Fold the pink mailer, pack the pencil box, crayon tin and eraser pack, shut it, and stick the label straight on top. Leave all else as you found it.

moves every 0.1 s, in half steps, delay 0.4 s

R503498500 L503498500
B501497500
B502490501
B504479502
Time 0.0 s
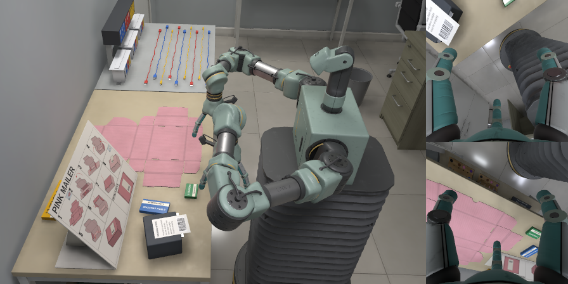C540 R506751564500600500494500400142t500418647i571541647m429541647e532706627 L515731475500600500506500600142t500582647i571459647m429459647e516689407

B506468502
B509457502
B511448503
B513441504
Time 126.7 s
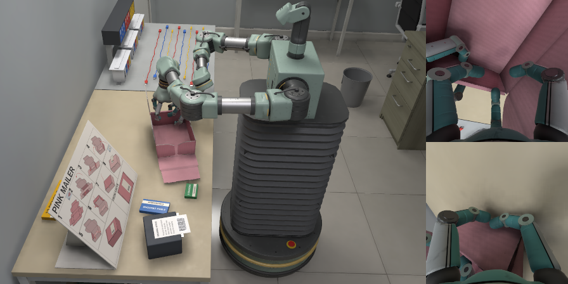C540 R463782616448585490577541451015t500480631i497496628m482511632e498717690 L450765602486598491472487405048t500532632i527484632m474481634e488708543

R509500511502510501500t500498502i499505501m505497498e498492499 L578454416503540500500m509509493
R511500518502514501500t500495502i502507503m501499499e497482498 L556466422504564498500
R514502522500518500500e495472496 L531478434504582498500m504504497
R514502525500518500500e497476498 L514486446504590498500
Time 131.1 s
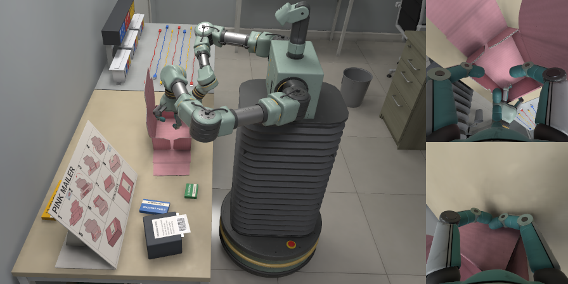C540 R468782626447585503562541433014t500482631i497495628m481511632e497707690 L464750572492599514400492501048t500532632i527484632m473484633e499698501

Rt500511493i486496487m519488486
Rt500506496i490499492m514491491
Rt500502499i495502497m509494495
Rt500497501i500505502m504497499
Rt500496502i502507504m501499500
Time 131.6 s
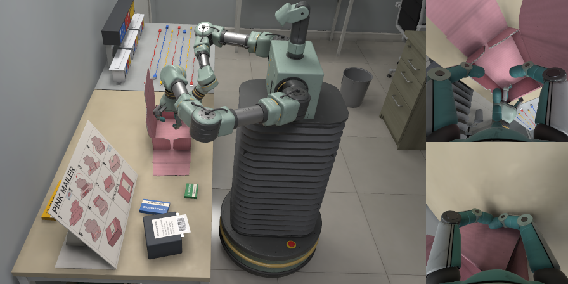C540 R469782626447585503562541433013t500485630i496495627m482511631e497707690 L464750572492599514400492501048t500532632i527484632m473484633e499698501

Rt500497501i502506503
Rt500500499i500505502m503498499
Rt500508495i492500494m512493493
Rt500514492i486496487m519489487
Ri486496486m519488485
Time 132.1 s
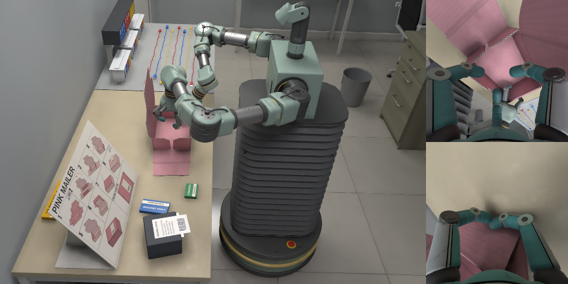C540 R468782626447585503562541433015t500481631i497495628m481511632e497707690 L464750572492599514400492501048t500532632i527484632m473484633e499698501

Rt500506496i490499492m514491490
Rt500502499i495502497m509494495
Rt500497501i499505501m504497498
Rt500495502i502507503m501499500
hold
Rt500499500i501506502m502498499
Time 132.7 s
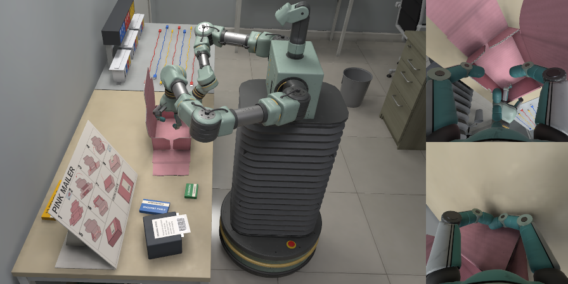C540 R469782626447585503562541433013t500484630i496495627m482511631e497707690 L464750572492599514400492501048t500532632i527484632m473484633e499698501

R502498501500500500500t500507496i493501495m511493493
Rt500514492i486496488m518489487
Rt500514492i485495486m520488485
Rt500511493i485496486
Rt500509493
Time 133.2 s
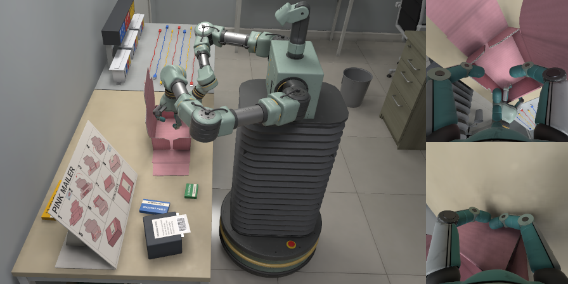C540 R468782626447585503562541433015t500480631i497496628m481512632e497707690 L464750572492599514400492501048t500532632i527484632m473484633e499698501

Rt500506495i489499489m518489487 L509504474500510500500
Rt500496500i506509500m508495495 L516516427502526501500
Rt500484504i525520506m496502500 L523528380502544501500
Rt500481504i529523506m490504502 L525534353502554501500
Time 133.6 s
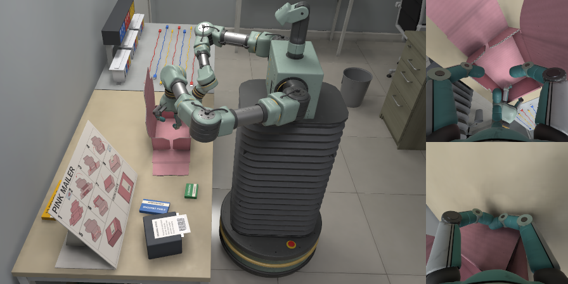C540 R468782626447585503562541433012t500485629i496495627m482511631e497707690 L464750572492599514400492501048t500532632i527484632m473484633e499698501

Rt500485504i529523506m487504502 L525544350502554501500
Rt500494502i529522507 L523560359503550500500
Rt500499501i528520507m497502501 L519586382503538500500
Rt500501500i527520507m501500500 L513614411506524499500
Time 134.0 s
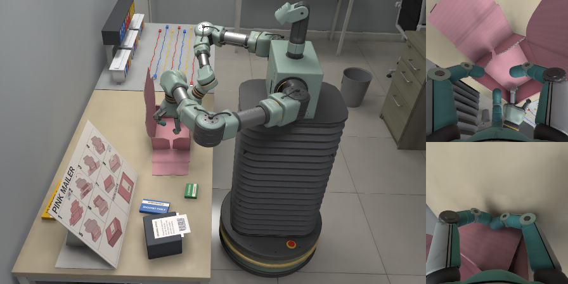C540 R468782626447585502562541433013t500480630i501498625m483512630e497707690 L465752564493599515401491512048t500532632i527484632m473484633e504699493

Rt500502499i526519507 L508610444504512501500
R509516509502502501500i525519507 L504574471504504501500
R509512509t500501499i524518507
R509502509i523518507
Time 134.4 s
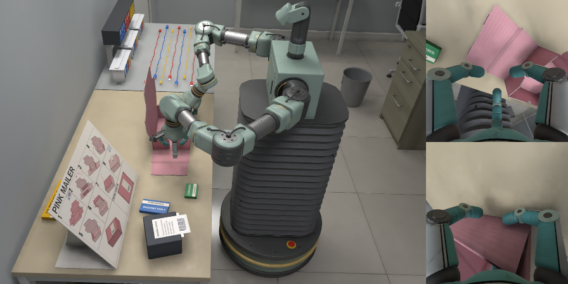C540 R468780625447585503562541433043t500466634i518510626m471516633e497706690 L469761540498598518409491539048t500532632i527484632m473484633e518703477

R507484507499496502500i521517506
R504456508500488497500t500501500i518514505
R501428506500482493500i513510504
R496406502501478488500i505504503 L503496502
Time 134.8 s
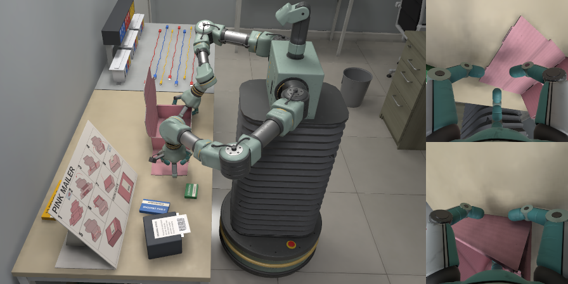C540 R468779625448586504563541434047t500467633i527515630m473516633e497705689 L470776532499598521411489544047t500532632i527484632m473484633e523711473

R491400491501484481500i487491498
R485410477500494473500i482487497
R477428456496510465500i485489496e487454453
R471454437495524459500
